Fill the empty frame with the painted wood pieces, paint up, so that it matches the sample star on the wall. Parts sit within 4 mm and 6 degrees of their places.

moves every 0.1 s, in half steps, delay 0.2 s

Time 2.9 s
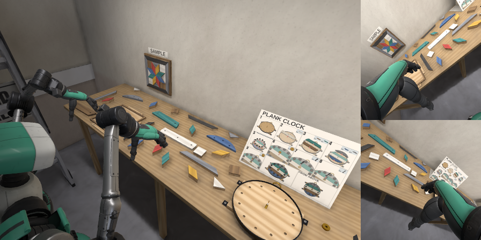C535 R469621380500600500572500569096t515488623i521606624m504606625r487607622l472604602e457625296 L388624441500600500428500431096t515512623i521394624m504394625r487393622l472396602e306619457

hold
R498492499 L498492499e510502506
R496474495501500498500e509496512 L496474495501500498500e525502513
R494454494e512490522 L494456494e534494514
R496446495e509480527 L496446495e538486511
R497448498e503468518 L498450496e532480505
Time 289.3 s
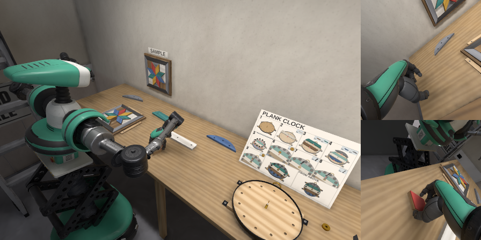C535 R470684451501600500402501517027t515518625i515576626m506543574r491541566l479539560e459634377 L331646586500600500436500423028t515483624i515423626m506457574r490460566l478461559e251636528

Rt500505500i500493500
Rt500502499i500496499
Rt501506498i501492498m500500499r500500499l500501499
Rt501511497i501489497m501500497r500500497l500500497
Rt501513497i501488497l501500497
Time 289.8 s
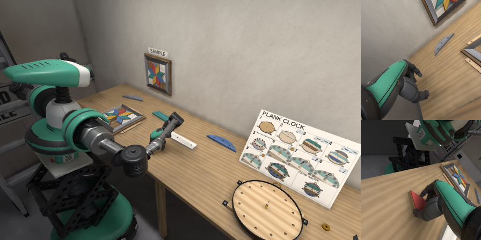C535 R470684451501600500402501517022t515521625i515572626m506543574r491541566l479539560e459634377 L330646586500600500436500423028t515483624i515423626m506457574r490460566l478461559e251636528

Rt501513498m500500497r499500497l501500497
Rt501512498m500500497r499500497
Rm500500497r500500497l500500498
R500498500
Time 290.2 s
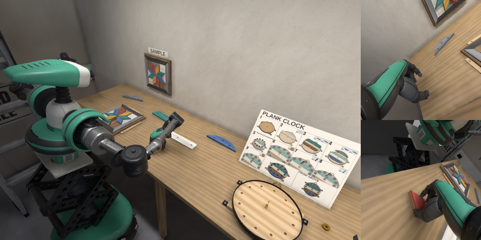C535 R470685451501600500402501518020t515522624i515570625m507543571r490540563l479539556e459634377 L331646586500600500436500423028t515483624i515423626m506457574r490460566l478461559e251636528

R500490500m500500497r500501497l500500498
R500480500
R496466502m500500497r500501497l500501498
R489454507
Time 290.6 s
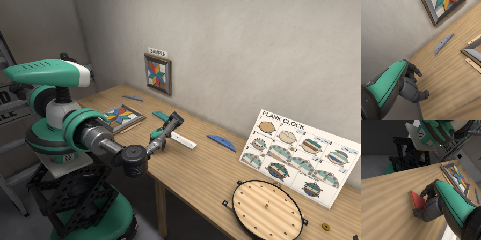C535 R471684451501600500402501518020t515522624i515570625m507543567r490541559l479539554e459634377 L331646586500600500436500423028t515483624i515423626m506457574r490460566l478461559e251636528

R472452523499498502500
R453458539501496503500t500512498m500501498r499501499l500501499
R429470558502492501500
R412480570500492500500
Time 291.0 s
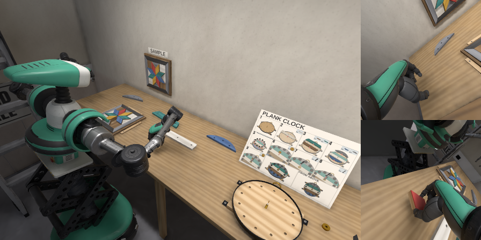C535 R468675453501600500401501517020t515522624i515570625m507543564r490541557l479540552e459633378 L331646586500600500436500423028t515483624i515423626m506457574r490460566l478461559e251636528

R402484579500490500500e535514561
R399486581502490501500
R399488581502490501500
R397492580502492501500
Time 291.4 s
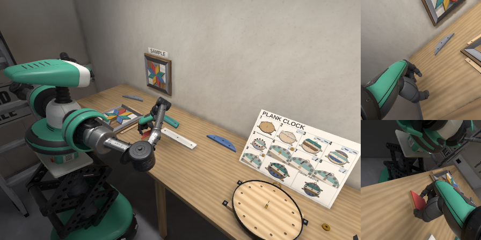C535 R451671467501600499401501511021t514521624i515570625m507544563r490542556l478541551e465636387 L330646586500600500436500423028t515483624i515423626m506457574r490460566l478461559e251636528

R398496583502492501500e527514606
R398502583502490501500e519510615
R398508583502490501500e508512625
R396512582502492501500e497512623
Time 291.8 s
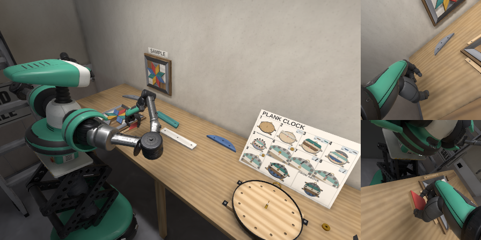C535 R429669483501600499400501504021t514521624i515570625m507544563r490542556l478541551e472640408 L331646586500600500436500423028t515483624i515423626m506457574r490460566l478461559e251636528

R397516580502492501500e486510623
R400514579502490501500e474508623
R407514575503492502500e467506611
R417512566503494502500e465504596
